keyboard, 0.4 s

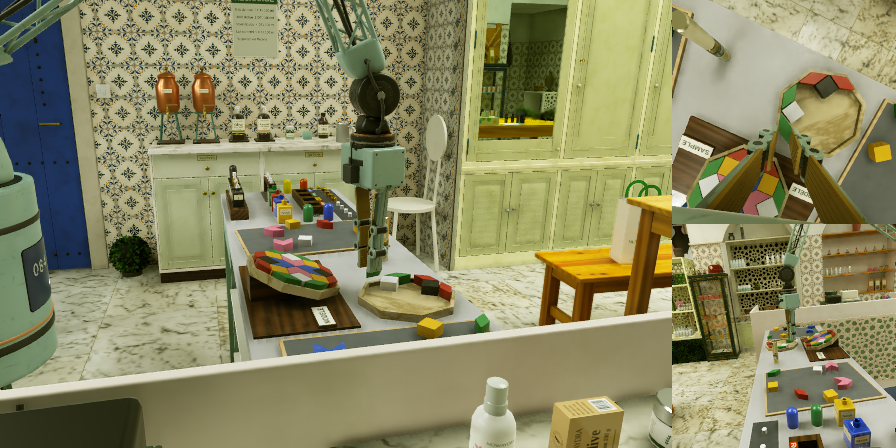R 74 377 1071, 0 100 1, 51 1 -86, 23. Camera 1204, 0 27 96, 100 -1 0

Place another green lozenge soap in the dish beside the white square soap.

> f3 s1 x23
